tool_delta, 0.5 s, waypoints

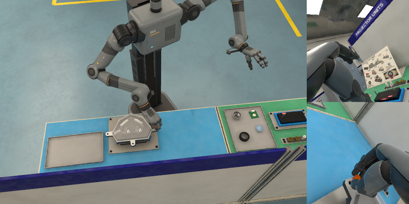R -13 1345 757, 7 99 -12, 63 -13 -76, 7, tips 17 36 122, 25 59 125, 6 60 125, -14 43 56. L 613 1215 1091, 45 62 -64, -36 78 51, 96, tips 17 11 123, 29 -103 125, 6 -105 125, -13 -40 66. Base. Camera 2322, -2 82 57, 100 2 0

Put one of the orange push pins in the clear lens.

R501497513496499499493t502513495i499493497m500495498r500500500 L500500500t500500500i501499500m500500500r500499499 B500500500
